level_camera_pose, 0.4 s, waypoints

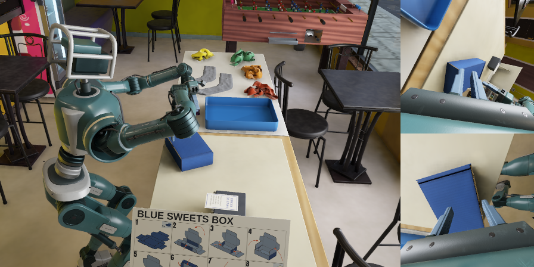R -58 828 1274, 3 100 1, -93 3 -36, 64. L 4 816 1503, 30 64 -71, 26 -77 -59, 16. Base. Camera 964, 2 54 84, 100 -3 0
R485707568503600501407503464064 L501704626530564429526423441016 B500500500

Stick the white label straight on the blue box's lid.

R500697540516599499405515473042
